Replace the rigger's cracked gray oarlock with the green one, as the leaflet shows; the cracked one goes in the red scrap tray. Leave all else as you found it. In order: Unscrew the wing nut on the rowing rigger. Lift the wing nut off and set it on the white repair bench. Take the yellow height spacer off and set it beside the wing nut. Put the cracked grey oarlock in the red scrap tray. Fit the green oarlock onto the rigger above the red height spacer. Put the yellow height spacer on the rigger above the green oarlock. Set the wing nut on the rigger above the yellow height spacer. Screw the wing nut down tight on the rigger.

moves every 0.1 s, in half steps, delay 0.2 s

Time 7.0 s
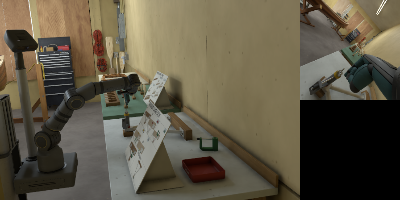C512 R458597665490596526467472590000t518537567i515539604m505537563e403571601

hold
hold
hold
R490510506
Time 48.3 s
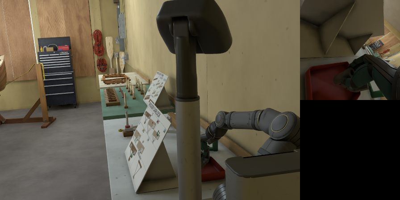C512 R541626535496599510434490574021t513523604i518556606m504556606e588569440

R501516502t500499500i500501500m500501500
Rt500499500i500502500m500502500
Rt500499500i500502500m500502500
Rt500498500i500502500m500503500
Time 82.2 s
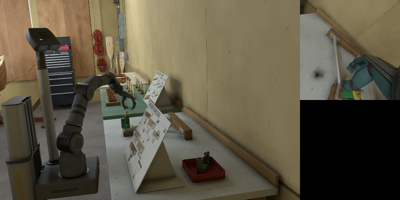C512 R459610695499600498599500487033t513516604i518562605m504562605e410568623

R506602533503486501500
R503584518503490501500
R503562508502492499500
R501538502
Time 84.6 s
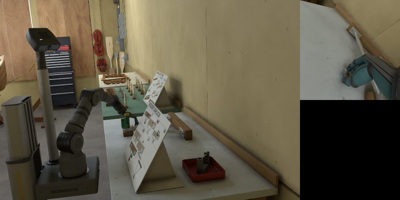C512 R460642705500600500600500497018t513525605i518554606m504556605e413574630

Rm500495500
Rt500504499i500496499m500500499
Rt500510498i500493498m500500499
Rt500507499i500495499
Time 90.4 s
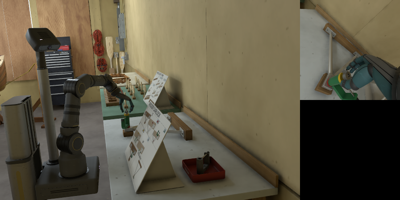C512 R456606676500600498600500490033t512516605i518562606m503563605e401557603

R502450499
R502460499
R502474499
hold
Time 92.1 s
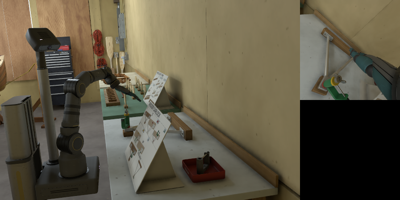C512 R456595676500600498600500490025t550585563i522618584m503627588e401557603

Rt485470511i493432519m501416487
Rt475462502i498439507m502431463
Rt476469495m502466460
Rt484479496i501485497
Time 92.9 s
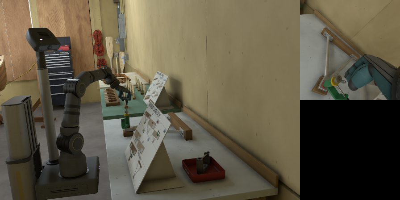C512 R456595676500600498600500490000t520538570i514542605m505536563e401557603

R482510503499500481500t499499499
R475516505499500471500
R472522505499500467500t499500498
R473524507499498464500
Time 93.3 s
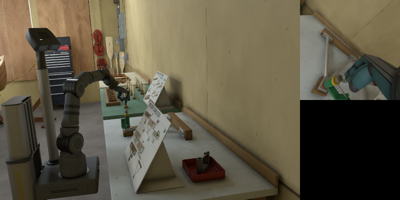C512 R454597676508600498599492490000t519537569i515540604m505537562e399556602

R479524505498498470500
R487524502500498476500
R493526500500500486500
R499530498
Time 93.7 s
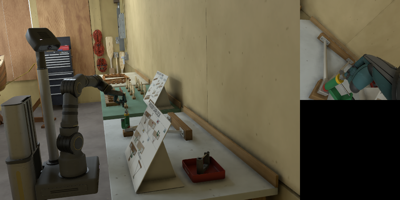C512 R451600677524597497597476491000t518537568i515539604m505537562e397556601

R507528507
R523518518
R539508521500498500500
R555502508500494500500
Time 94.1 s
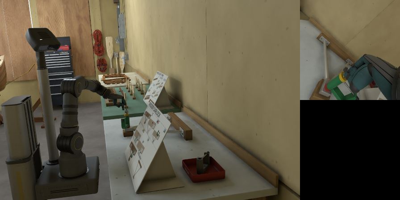C512 R451605678529596497595471491000t518537567i515539604m505537562e398556603

R556500486500492500500
R549500461502490499500i500502501
R527500445502488499500i500502501
R503500437500486500500
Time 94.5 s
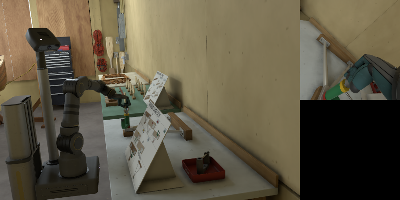C512 R459606678529596498596471494000t518537568i515537604m505537562e399557603

R479500444500484500500i499504501
R457500459500480500500i499504501
R444500485500478500500
R442500511500476500500i499503501
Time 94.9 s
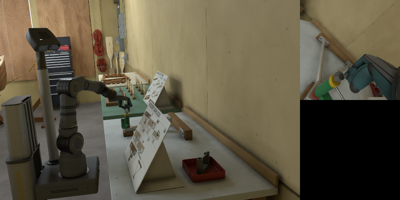C512 R458606670529596500596471501000t518537568i515540605m505537562e395555595

R456500535498476501500
R478500552498474501500
R504500555500472500500i500499500
R530500550500470500500
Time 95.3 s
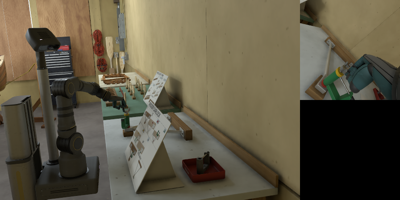C512 R450606672529596504595470514000t518537567i514544606m505537562e391554589

R550500531499470503500i500498499
R563500507499468506500
R561500480498468508500i500499500
R549500454498466508500
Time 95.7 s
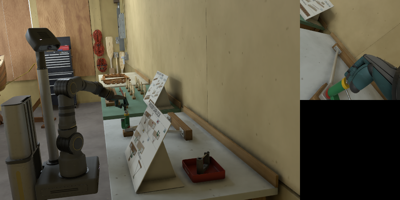C512 R455606680527596508591472531000t518537567i515538604m505537562e393554592

R525498441497464507500
R500498437497464507500i499502501
R475498447496464508500i499503501
R456498465496462508500
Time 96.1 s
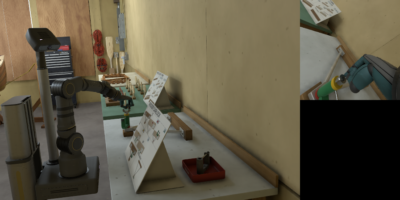C512 R460606674521597511585476547000t518537567i515539604m505537562e392554588

R447500490496462508500
R449500518493462507500
R462500541493462507500i500497499
R485500556493460507500i500497499
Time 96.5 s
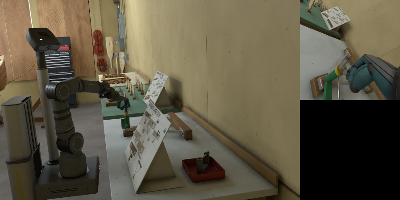C512 R454606669515598513574480564000t518537567i514543606m505537562e388555579

R511502558495460506500i500497499
R537502547498460501500
R554502526503460498500
R562502498507460495500i499502501
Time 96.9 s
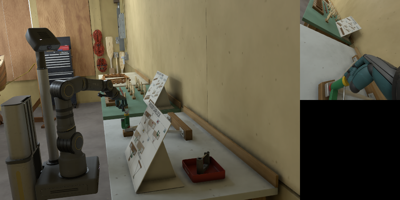C512 R451606678508599512559486579000t518537567i515538604m505537562e392554582

R557502473508462494500i499503501
R542500452510462493500i499503501
R519498440511462495500
R494498439512462496500i499502501
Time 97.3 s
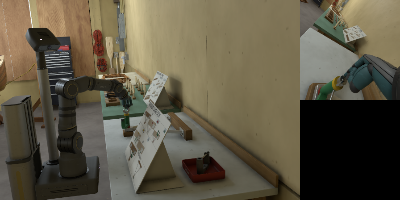C512 R460607677507598517538482591000t518537567i515539604m505537562e397554588

R469498451510462498500
R451500471510464498500
R444500497509464499500i500499500
R448500524509464499500
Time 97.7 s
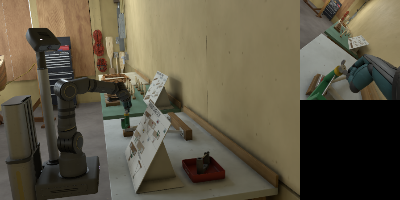C512 R458606670505597523521476595000t518537567i514544606m505537562e396555583

R465502544507466500500i500498499
R491502557504468499500i500497499
R518502554501470502500
R541500545500470500500i500501500
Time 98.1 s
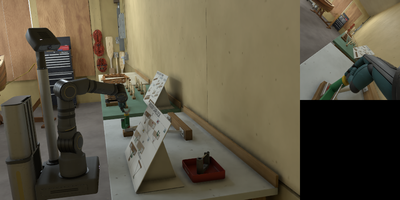C512 R451606675500596529500471596000t518537567i515538604m505537562e397555584

R555500523500472500500i500501500
R561500497502474499500
R554502470501476502500i499505502
R540502448501478502500
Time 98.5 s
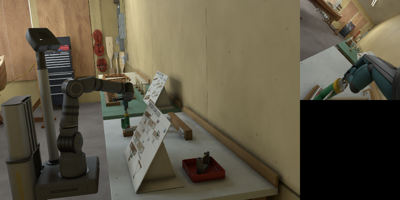C512 R456606680496596528486471595000t518536568i515536603m505537562e400555597

R514500439500480500500i499502501
R485500440500482500500i499500500
R462500456500484500500i500498499
R445500477500484500500
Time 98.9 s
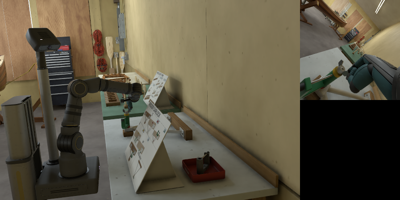C512 R461607673493596528475471592000t518537567i514543606m505537562e405557603

R445500504500486500500
R453500530500490500500i500497499
R473500545498492501500i500499500
R494500551i500499500
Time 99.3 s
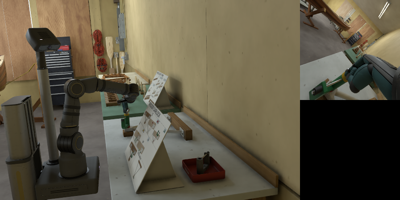C512 R452607671490596527467471590000t518537567i515539604m505537562e402556597

R512500542
R523500533i499503501
R526500521e512512538
R525500512
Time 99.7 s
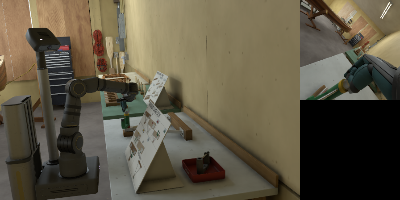C512 R452607677489596526465471589000t518537567i515536603m505537562e403557602

R522500504i499503501
R526500502
R527500501
R529500500i499505502
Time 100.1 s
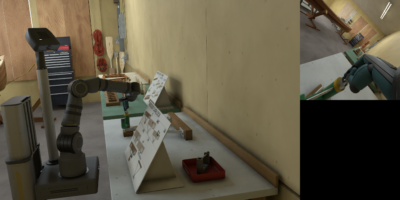C512 R454607679489596526464471589000t518537568i515536603m505537562e405558607

R529500500502502499500
Ri499506502
R523500498
Ri498505502
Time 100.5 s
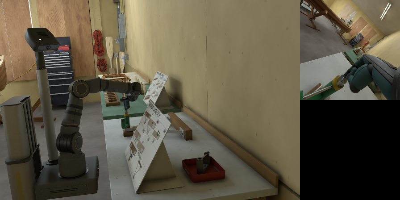C512 R455607679488596527464471589000t518537567i515539604m505537562e406559608

hold
Ri498505501
Ri498504501
R513500501
R506500501
R494500502
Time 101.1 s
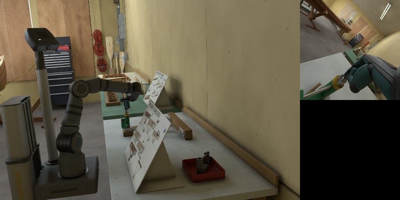C512 R455607679488596527464471589000t518537567i515540605m505537562e406559608

R488498501
R488482501
R490458500
R493428497i500498499
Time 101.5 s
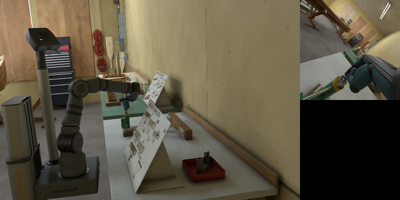C512 R454606680489596527465471589000t518537567i514543606m505537562e405558606

R497404495i500497499
R495392489
R491396484
R488418479
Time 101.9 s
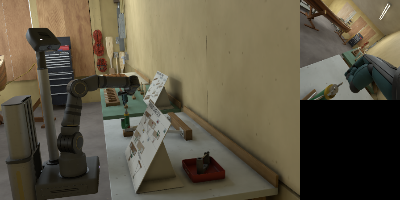C512 R453593679489596527465471589000t518537567i515539604m505537562e404557604

R486444476
R489470481
R494486487
hold
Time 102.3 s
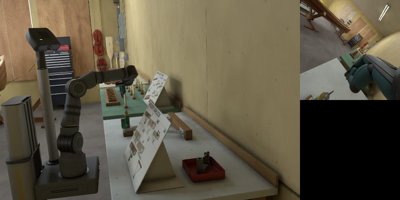C512 R451582676489596527465471589000t518537567i515539604m505537562e403556600

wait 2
Rt500501502i500504501m500500501
Rt499500513i499516504m500501510
Rt497486531i498531504m499509527
Rt495462535i501541501m498533540
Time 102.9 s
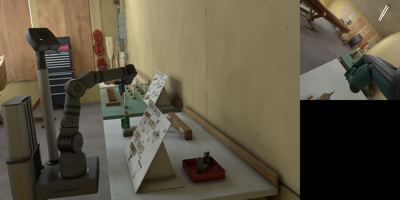C512 R450582676489596527465471589000t518537568i515540605m505536563e402556600

Rt496454523i503537497m499550532
Rt498465508i503523496m499545517
Rt499481498i503511497m500524502
Rm500510499
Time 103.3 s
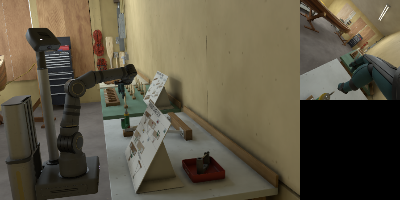C512 R450582676489596527465471589073t513496605i516585605m503580606e402556600

hold
hold
hold
hold
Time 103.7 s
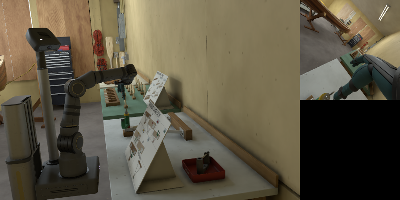C512 R450582676489596527465471589081t513489603i518589604m503589605e402556600

hold
hold
hold
hold
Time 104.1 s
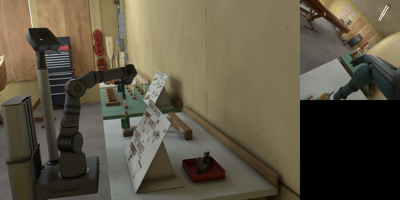C512 R450582676489596527465471589081t513489603i518589604m503589605e402556600

hold
hold
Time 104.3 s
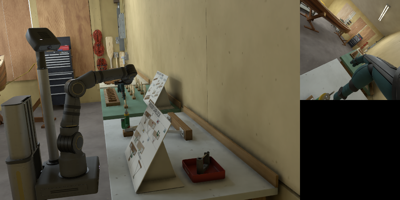C512 R450582676489596527465471589081t513489603i518589604m503589605e402556600

hold
hold
hold
hold
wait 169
done
